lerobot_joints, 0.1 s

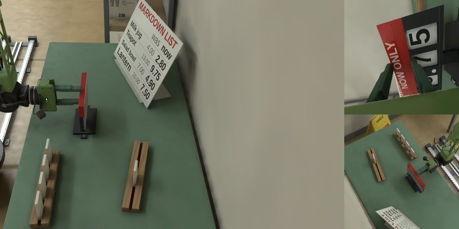R joints 9 42 135 -40 -88 -88, 828 36 133, 86 52 0, 0 0 -100, 44. Torso joints 578. Base. Camera 1453 -787 937, -25 72 -65, 91 40 9
{"j1.pos": 8.9, "j2.pos": 42.1, "j3.pos": 134.9, "j4.pos": -40.0, "j5.pos": -87.8, "j6.pos": -88.1, "grip.pos": 43, "t1.pos": 578.4, "forward.pos": 0.0, "left.pos": 0.0, "turn_left.pos": 0.0}

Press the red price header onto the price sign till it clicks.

{"j1.pos": 8.9, "j2.pos": 42.2, "j3.pos": 135.0, "j4.pos": -40.0, "j5.pos": -87.9, "j6.pos": -88.2, "grip.pos": 57, "t1.pos": 578.9, "forward.pos": 0.0, "left.pos": -0.1, "turn_left.pos": 0.0}
